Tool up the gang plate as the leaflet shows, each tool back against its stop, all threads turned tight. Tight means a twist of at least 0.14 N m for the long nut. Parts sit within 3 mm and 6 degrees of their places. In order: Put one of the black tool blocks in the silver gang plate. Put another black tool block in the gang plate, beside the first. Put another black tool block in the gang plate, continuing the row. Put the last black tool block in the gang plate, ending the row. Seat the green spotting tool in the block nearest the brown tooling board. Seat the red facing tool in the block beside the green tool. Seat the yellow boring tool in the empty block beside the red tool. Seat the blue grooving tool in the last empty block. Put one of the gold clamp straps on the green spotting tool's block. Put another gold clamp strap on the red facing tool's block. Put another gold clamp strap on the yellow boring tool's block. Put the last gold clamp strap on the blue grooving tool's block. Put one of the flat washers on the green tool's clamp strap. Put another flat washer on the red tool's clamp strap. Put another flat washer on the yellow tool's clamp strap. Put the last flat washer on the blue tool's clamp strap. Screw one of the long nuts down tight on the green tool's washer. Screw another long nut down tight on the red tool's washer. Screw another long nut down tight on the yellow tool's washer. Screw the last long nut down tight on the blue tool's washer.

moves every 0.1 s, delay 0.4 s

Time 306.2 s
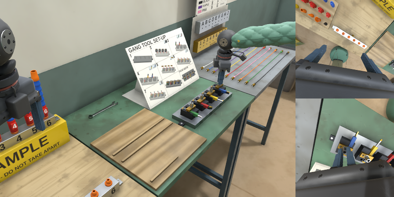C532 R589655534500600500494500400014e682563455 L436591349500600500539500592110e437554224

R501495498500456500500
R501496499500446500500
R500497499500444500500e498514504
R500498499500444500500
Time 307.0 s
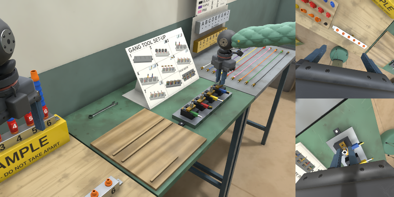C532 R589655534500600500562500422021e682565455 L436591349500600500539500592110e437554223

R501498499500444501500e496512505
R500498499500444501500
R500498499501443500500
R500498499501443500500
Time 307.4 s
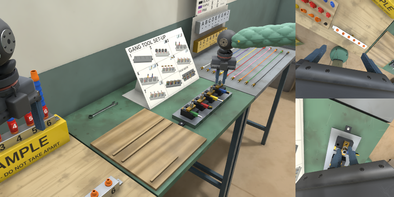C532 R589655534500600500600500494021e683566455 L436591349500600500539500592110e437554223

R501498498500444500500e495511505
R501498498500443500500
R500498499500444500500
R501498499500443500500
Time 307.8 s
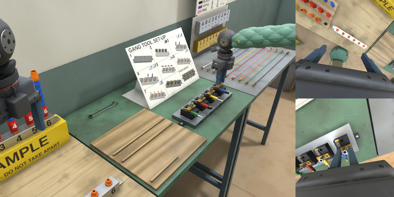C532 R589655534500600500572500570021e683567455 L436591349500600500539500592110e437554223

R501498498500444500500
R501498498500444500500e494511506
R500498499500444500500
R500498499500444500500
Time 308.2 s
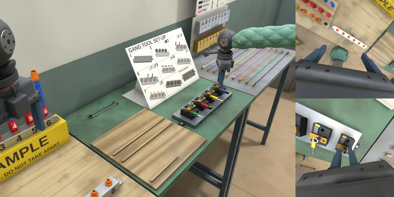C532 R589655534500600500497500600021e683568455 L436591349500600500539500592110e437555223

R501498499500443500500
R501498499500443500500e495511505
R501498499500444500500
R501498499500445500479
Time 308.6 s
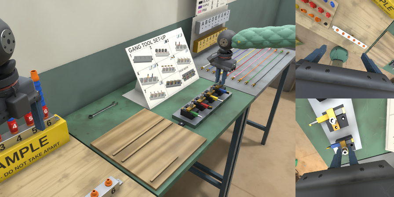C532 R588655534500600500425500566021e684569455 L436591349500600500539500592110e437554223

R501497499500462500500
R500497498500485500500
hold
R501498498500501500500
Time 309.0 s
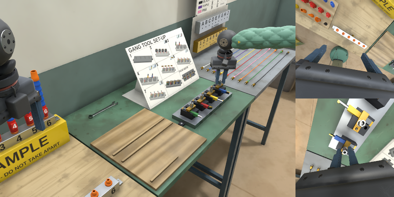C532 R589655534500600500401500488021e684571455 L436591349500600500539500592110e437554223

R501498498500519500500
R501498498500541500500
R501498498500554500500e493505505
R501498498500557500500
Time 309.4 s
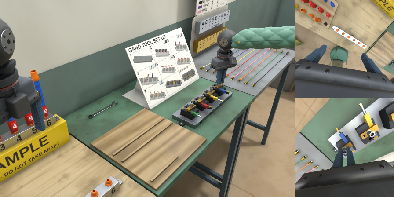C532 R589655534500600500410500456012e684571455 L436591349500600500539500592110e437554223

R501498498500556500500
R501498498500557500500e495506504
R501498498500557500500
R501498498500556500500
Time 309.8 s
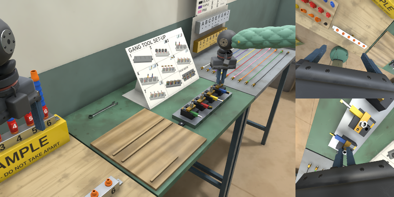C532 R589655534500600500400500503012e684570455 L436591349500600500539500592110e437554223

R501498498500557500500
R501498498500556500500
R501498498500557500500e494507505
R501498498500556500500
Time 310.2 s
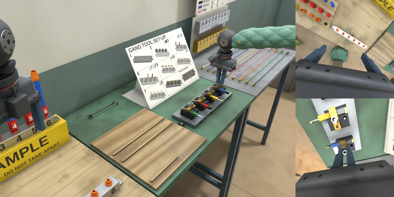C532 R589655534500600500435500576012e684570455 L436591349500600500539500592110e437554223

R501498498500556500500
R501498498500556500500
R501498498500557500500
R501498498500557499500
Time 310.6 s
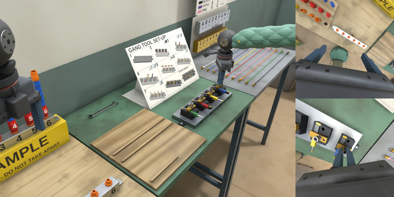C532 R589656534500600500512500599012e684568454 L436591349500600500539500592110e437554223

R501498498500556499500e494508505
R501498498500557500500
R501498498500556500500
R501498498500556500500
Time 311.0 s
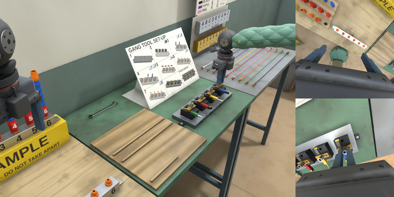C532 R589656534499600500582501558012e683567454 L436591349500600500539500592110e437554223

R501498498500555500500
R501498498500556500500
R501498498500556500500e493508506
R501498498500556500500
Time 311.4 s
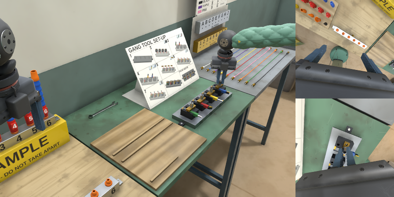C532 R589656534500600500598501478012e683566454 L436591349500600500539500592110e437554223

R501498498500556500510
R501498498500542500500
R501498498500520500500
hold
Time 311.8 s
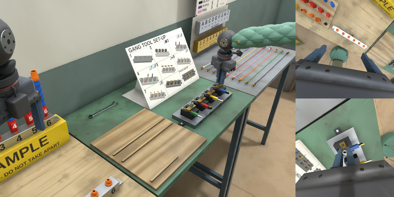C532 R589656534500600501550500413012e682564454 L436591349500600500539500592110e437554223

hold
hold
R500498499500477500500
R500498499500455500500
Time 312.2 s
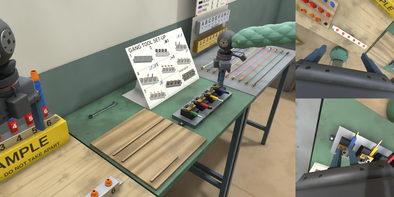C532 R589656534500600500494500400022e682563454 L436591349500600500539500592110e437554223

R500498499500447500500e496512505
R501497499500445500500
R501498498500444500500
R501498498500446500500e496511505
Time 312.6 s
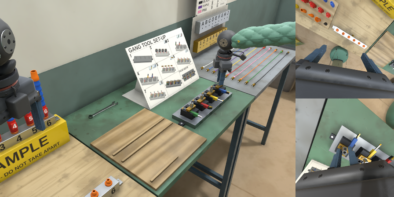C532 R589656534500600500515500401022e682563455 L436591349500600500539500592110e437554223

R500498499500445500500
R500498499500445500500
R501498498500446500500
R501498498500445500500e497512504
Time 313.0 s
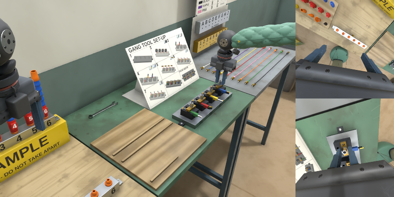C532 R589656534500600500582500442022e682565455 L436591349500600500539500592110e437554223

R501498499500445501500
R500498499500445501500
R500497499500445500500
R500498498500445500500
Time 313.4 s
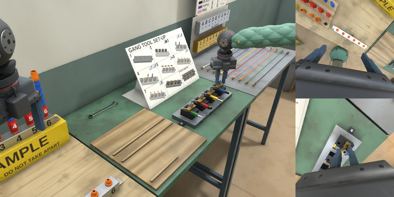C532 R589656534500600500598500519022e683566455 L436591349500600500539500592110e437554223

R500498499500446500500
R501498499500446500500e495511505
R501498499500446500500
R501498498500446500500
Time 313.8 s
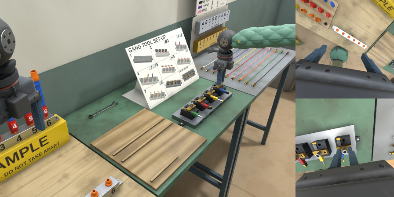C532 R589656534500600500553500585022e683567455 L436591349500600500539500592110e437554223

R501498498500445500500
R501498498500446500500e495510505
R500498499500446500500
R500498499500445501500
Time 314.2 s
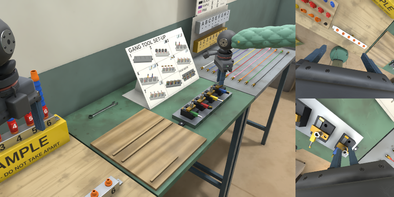C532 R589656534500600500476500597022e683569455 L436591349500600500539500592110e437555223

R501498499500445500500
R501497499500445500500e495511505
R501498499500446500500
R501498499500445500478
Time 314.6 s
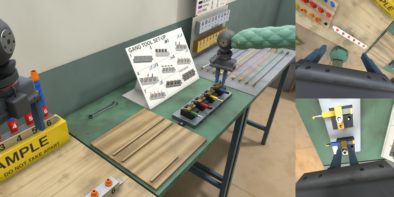C532 R588656534500600500414500550022e684570455 L436591349500600500539500592110e437554223

R501498499500459500500
R500498498500481500500
hold
hold
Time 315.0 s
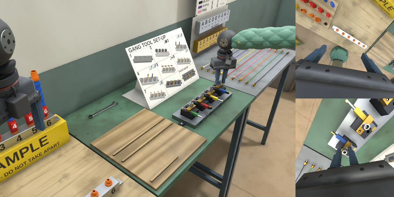C532 R589656534500600500404500472022e684571455 L436591349500600500539500592110e437554223

R501498499500514500500
R501498499500536500500
R501498499500550500500
R501498499500553500500e493505505
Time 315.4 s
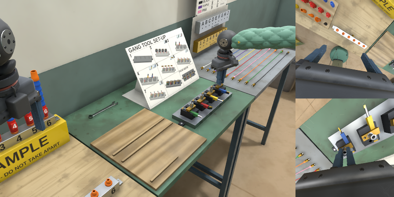C532 R589656534500600500415500448012e684571455 L436591349500600500539500592110e437554223

R501498499500555500500
R501498499500555500500
R501498498500555500500e494507505
R501498498500555500500
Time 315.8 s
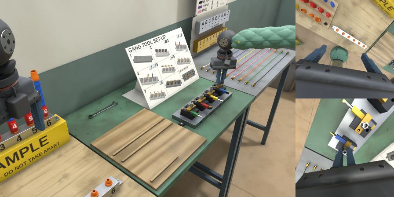C532 R589656534500600500400500498012e684570455 L436591349500600500539500592110e437554223

R501498498500554500500
R501498498500554499500
R501498498500555499500
R501498498500554500500e494507505
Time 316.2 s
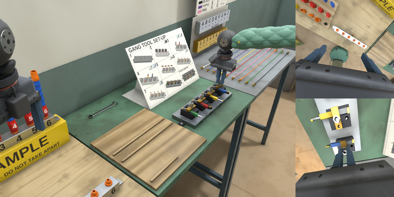C532 R589656534500600500430500572012e684570455 L436591349500600500539500592110e437554223

R501498498500554500500
R501498498500554500500
R501498498500554500500
R501498498500554500500
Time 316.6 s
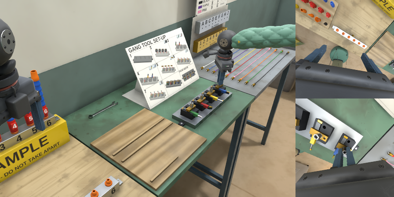C532 R588656534500600500504500600012e683568455 L436591349500600500539500592110e437554223

R501498498500554500500
R501498498500554500500e494507505
R501498498500555500500
R501498498500555500500
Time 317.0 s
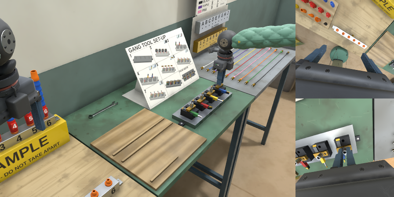C532 R589656534499600500575500566012e683567454 L436591349500600500539500592110e437554223

R501498498500554500500
R501498498500554500500
R501498498500554500500e494507505
R501498498500554500500
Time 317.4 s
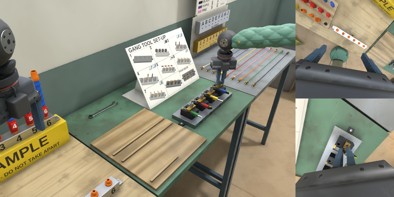C532 R589656534500600501600500492012e683566454 L436591349500600500539500592110e437554223

R501498498500555500500
R501498498500556500500
R500498498500547500510
R500498498500528500500
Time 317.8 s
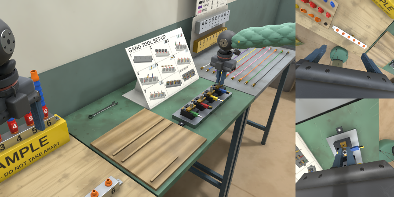C532 R589656534500600501564500423012e682565454 L436591349500600500539500592110e437554223

R500498498500510500500
hold
hold
hold
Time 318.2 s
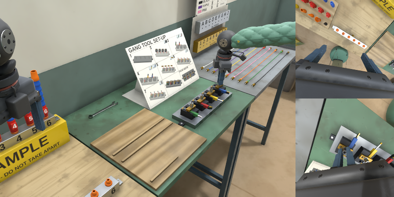C532 R589656534501600500497500400012e681563455 L436591349500600500539500592110e437554223

hold
hold
R501498499500477501500e498513504
R501498499500454501500
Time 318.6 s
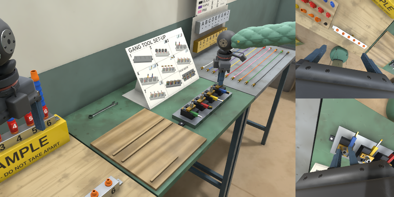C532 R588656534501600500493500400022e681563455 L436591349500600500539500592110e437554223

R501497499500444500500
R501497499500443500500
R500498499500443500500
R500498498501445500500
R500498498501443500500e496511505
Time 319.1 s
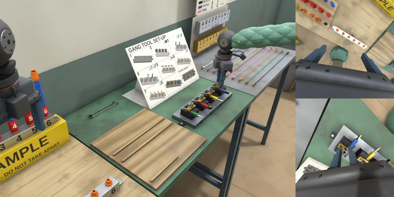C532 R589656534500600500526500403022e682565455 L436591349500600500539500592110e437555223

R501498499500443500500
R501498499500444500500
R501498499500444500500e495510505
R500498498500443500500
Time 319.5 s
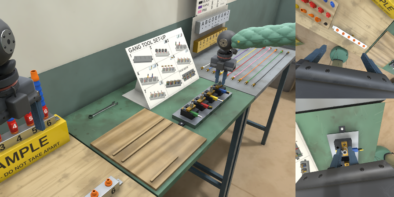C532 R588656534500600500589500453022e682565455 L436591349500600500539500592110e437555223

R500498498500444500500
R501498499500444500500e495511505
R501498499500443500500
R500498499500444501500
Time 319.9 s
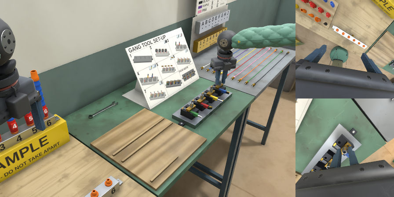C532 R589656534500600500594500535022e683567455 L436591349500600500539500592110e437554223

R501498498500443500500
R501498498500444500500e495510505
R500498499500443500500
R500498499500444500500
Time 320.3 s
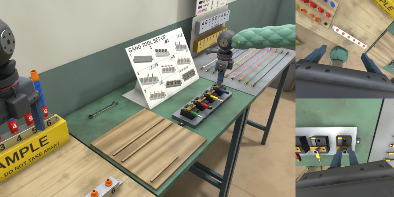C532 R589656534500600500538500593022e683568455 L436591349500600500539500592110e437555223

R501498499500443500500
R501498499500445500500e495510505
R501497499500444500500
R501498498500444500500
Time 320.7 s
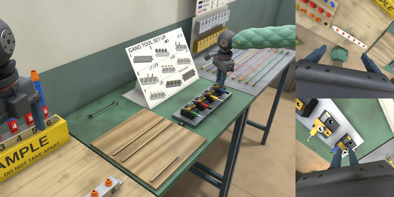C532 R588656534500600500457500590022e684569455 L436591349500600500539500592110e437554223

R501498498500444500500
R501498499500446500478e494509505
R501498499500462500500
R500498499500484500500
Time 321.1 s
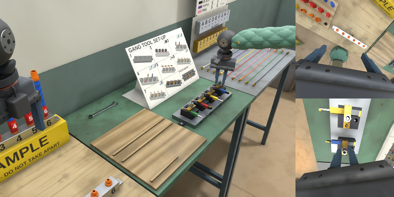C532 R588656534500600500404500529022e684570455 L436591349500600500539500592110e437554223

hold
R500497499500502500500
R500497499500519500500
R500497499501541500500
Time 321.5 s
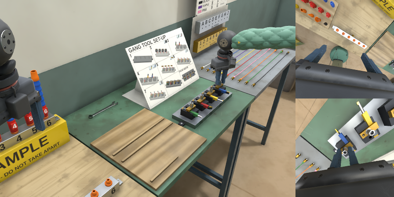C532 R589656534500600500409500458020e684571455 L436591349500600500539500592110e437555223

R501497499501553500500e494507505
R501497499500556500500
R501497499500556500500
R501497499500557500500
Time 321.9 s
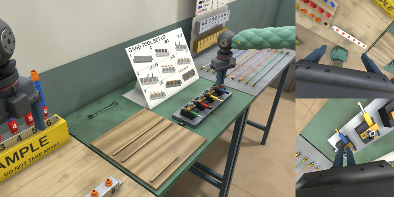C532 R589656534500600500406500465012e684571455 L436591349500600500539500592110e437554223

R501497499500556499500
R501497499500557499500
R501497499500557499500e493505505
R501497499500556499500
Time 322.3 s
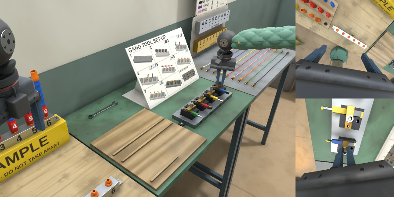C532 R588656534500600499410500543012e684570455 L436591349500600500539500592110e437554223

R501497498500557499500
R501497498500557499500e493505505
R501497498500556500500
R501497498500557500500
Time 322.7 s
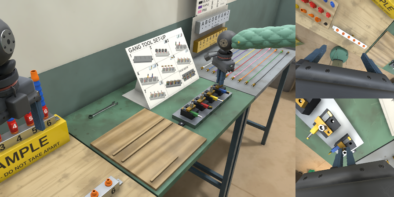C532 R588656534500600499470500595012e683569455 L436591349500600500539500592110e437554223

R501497498500557500500e494507505
R501497498500557500500
R501497498500556500500
R501497498500556500500
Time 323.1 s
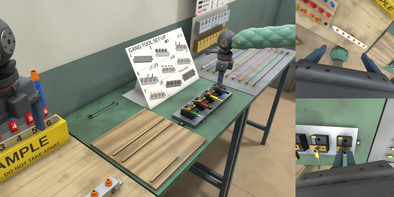C532 R588656534499600500551500586012e683568455 L436591349500600500539500592110e437554223

R501497498500556500500
R501497498500556500500
R501497498500556500500e494507505
R501497498500557500500
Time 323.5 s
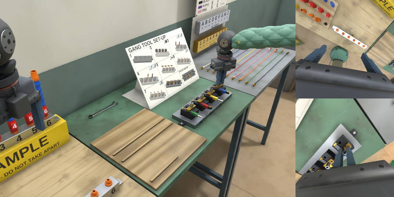C532 R589656534499600500598501520012e683567454 L436591349500600500539500592110e437554223

R500497498500556500500
R500497498500557500500
R500497498500555500510
R500497498500542500500e494507505
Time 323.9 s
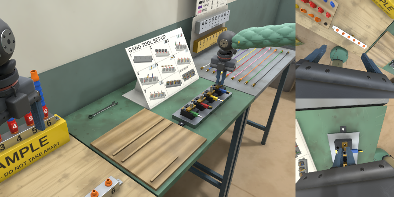C532 R589656534500600501580501441012e683565454 L436591349500600500539500592110e437554223

R500497498500519500500
hold
hold
hold
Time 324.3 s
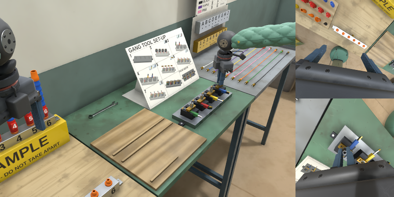C532 R589656534500600500510500401012e682563455 L436591349500600500539500592110e437554223

hold
R501498499500496500500
R501498499500478500500
R501498499500457501500
R500498498500447501500
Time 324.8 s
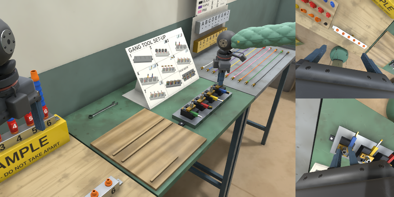C532 R588656534501600500494500400022e682564455 L436591349500600500539500592110e437554223

R501498498500445500500e496512505
R501498499500445500500
R500497499500445500500
R500498498501446500500
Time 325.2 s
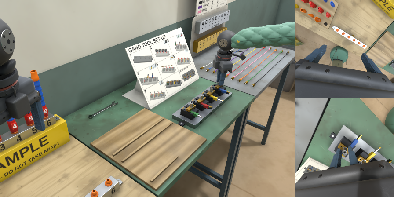C532 R589656534500600500525500403022e682564455 L436591349500600500539500592110e437554223

R500498498501446500500e496512505
R501498499500446500500
R501498499500446500500
R501498499500445500500
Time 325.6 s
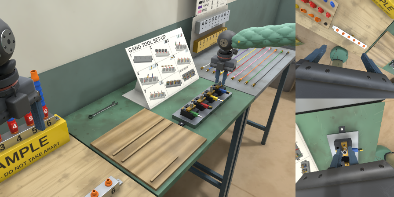C532 R589656534500600500588500452022e682565455 L436591349500600500539500592110e437554223

R500498499500444500500
R500498498500445500500e495511505
R500498498500445500500
R501497499500445500500
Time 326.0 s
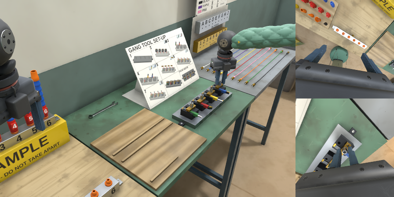C532 R589656534500600500596500529022e683567455 L436591349500600500539500592110e437554223

R501498499500446500500
R501498499500445500500e495510505
R500498498500444500500
R500498499500445500500
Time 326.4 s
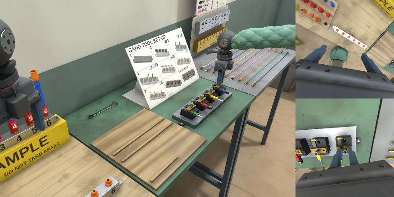C532 R588656534500600500543500590022e683568455 L436591349500600500539500592110e437555223

R501498499500445500500
R501498499500445500500e495510505
R501497498500446500500
R501498498500446500500
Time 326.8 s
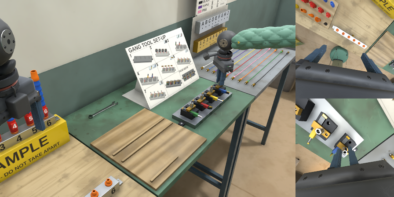C532 R588656534500600500465500594022e683569455 L436591349500600500539500592110e437555223

R501498499500444500500
R501498499500444500500e495512505
R501498499500445500478
R500498499500460500500
